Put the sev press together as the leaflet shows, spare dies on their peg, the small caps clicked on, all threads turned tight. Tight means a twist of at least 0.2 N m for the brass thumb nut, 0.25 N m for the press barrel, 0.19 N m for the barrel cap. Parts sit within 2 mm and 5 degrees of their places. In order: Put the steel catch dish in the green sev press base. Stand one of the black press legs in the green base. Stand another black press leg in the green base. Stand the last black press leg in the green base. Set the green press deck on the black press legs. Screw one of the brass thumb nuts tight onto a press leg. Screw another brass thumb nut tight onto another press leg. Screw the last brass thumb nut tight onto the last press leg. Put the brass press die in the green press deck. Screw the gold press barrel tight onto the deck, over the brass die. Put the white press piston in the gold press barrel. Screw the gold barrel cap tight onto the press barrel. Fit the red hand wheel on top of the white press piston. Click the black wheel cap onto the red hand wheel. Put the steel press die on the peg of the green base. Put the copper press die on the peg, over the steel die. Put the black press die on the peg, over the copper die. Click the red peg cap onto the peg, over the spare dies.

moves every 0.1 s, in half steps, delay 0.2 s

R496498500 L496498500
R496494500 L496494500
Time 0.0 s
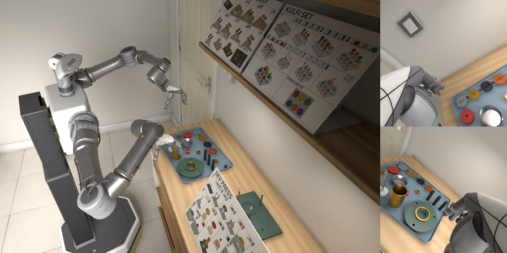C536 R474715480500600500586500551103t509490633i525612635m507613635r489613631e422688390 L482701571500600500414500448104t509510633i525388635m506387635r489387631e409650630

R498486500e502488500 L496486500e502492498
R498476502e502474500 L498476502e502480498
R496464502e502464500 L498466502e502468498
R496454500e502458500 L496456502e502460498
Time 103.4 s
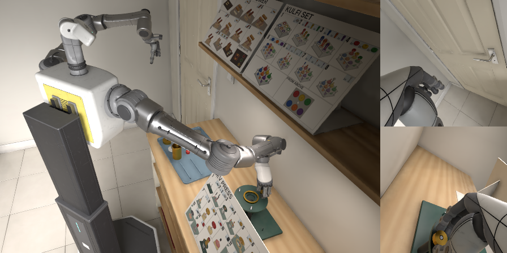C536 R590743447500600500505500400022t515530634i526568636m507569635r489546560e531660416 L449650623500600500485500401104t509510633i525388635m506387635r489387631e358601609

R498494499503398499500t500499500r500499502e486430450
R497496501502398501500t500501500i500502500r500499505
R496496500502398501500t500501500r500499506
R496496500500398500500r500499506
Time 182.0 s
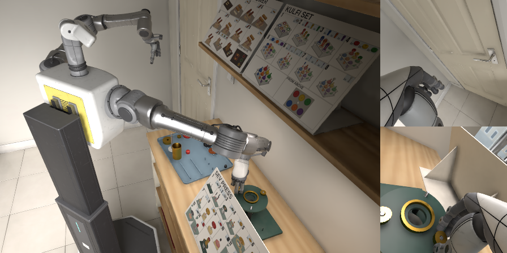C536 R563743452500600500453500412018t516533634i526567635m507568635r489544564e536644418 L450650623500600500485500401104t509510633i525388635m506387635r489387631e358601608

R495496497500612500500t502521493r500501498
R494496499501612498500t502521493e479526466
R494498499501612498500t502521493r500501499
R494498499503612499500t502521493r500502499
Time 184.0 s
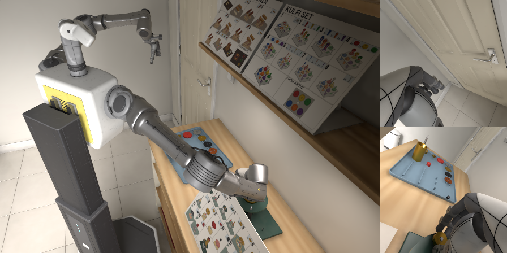C536 R563742452500600500482500598021t515530635i526568636m506568635r489547560e514645385 L449650623500600500485500401104t509510633i525388635m506387635r489387631e358601609

R499494502500396500500t500498500i500504500m500504500
R501494503500388500500t500498499m500502500
R499494502498386499500
R496494498498386499500
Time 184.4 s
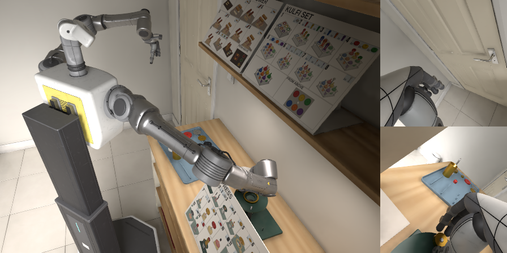C536 R562742452500600501434500575026t515529634i526571636m506572635r489547560e520648393 L449650623500600500485500401104t509510633i525388635m506387635r489387631e358601608

R496494498497386501500
R496494498497386501500t500501500i500501500r500498504
R499494497497386501500m501501500r500499505
R499496497496386498500r500499506
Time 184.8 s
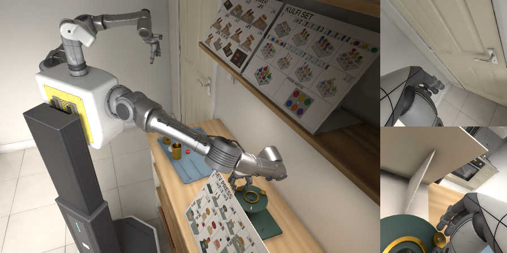C536 R562742453500600501400500505028t515527634i526572636m506571635r489547560e530650408 L449650623500600500485500401104t509510633i525388635m506387635r489387631e358601609

R498496499496386498500r500499506e517490532
R496496498498384499500
R496496498497386501500r500498504
R498496499498386499500
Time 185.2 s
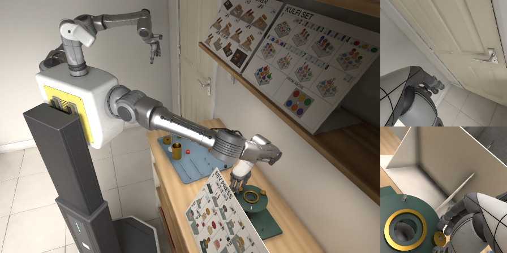C536 R563742452500600501427501431028t515528634i526573636m507572635r489545568e535647416 L449650623500600500485500401104t509510633i525388635m506387635r489387631e358601608

R498498499498386499500
R498498499498386499500
R496500498500386500500
R496500498500386500500
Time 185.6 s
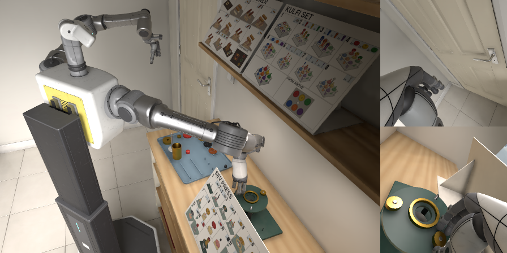C536 R563742452500600500500500400028t515528634i526573636m507572635r489543571e536640417 L449650623500600500485500401104t509510633i525388635m506387635r489387631e358601608

R496500498500414500500
R496498498501460498500
R497498501501490498500i500502500
hold
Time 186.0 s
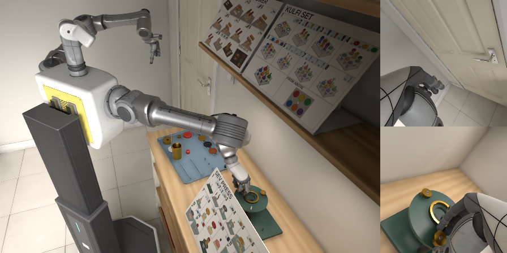C536 R562743452499600500563500422027t515528634i526572635m507572635r489543571e535630415 L449650623500600500485500401104t509510633i525388635m506387635r489387631e358601608

Rt500499500i500501500
R496498498500502500500t500502500i500496500m500497500
R496498498500504500500t501503500m500496500
R498498499500506500500i500495500m500496500
